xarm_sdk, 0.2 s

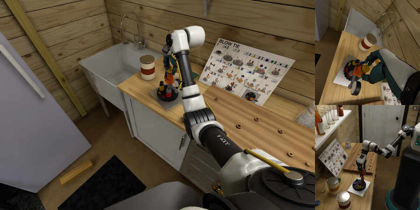R 610 -313 1136, 0 -1 -100, 99 14 0, 35, tips 15 22 125, 24 72 125, 6 72 125, -10 40 65, -22 40 58. Base. Head -21 48. Camera 66 -32 1548, 62 -24 -75, -36 -93 0
arm.set_servo_cartesian([610.5, -313.1, 1135.5, -179.8, 0.5, 97.8])
arm.set_gripper_position(308)
arm.move_thumb(14.9, 21.8, 124.8)
arm.move_index(23.8, 71.5, 125.5)
arm.move_middle(6.0, 71.7, 125.4)
arm.move_ring(-9.7, 39.9, 64.7)
arm.move_little(-21.7, 39.6, 58.4)
base.move(0.0, 0.0, 0.0)
head.move(-21.0, 48.1)

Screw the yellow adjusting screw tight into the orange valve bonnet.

arm.set_servo_cartesian([610.7, -312.8, 1136.2, -179.9, -0.1, 125.4])
arm.set_gripper_position(309)
arm.move_thumb(14.9, 21.7, 124.8)
arm.move_index(24.2, 72.0, 125.9)
arm.move_middle(6.0, 71.6, 125.4)
arm.move_ring(-9.7, 40.0, 65.9)
arm.move_little(-20.8, 39.7, 59.1)
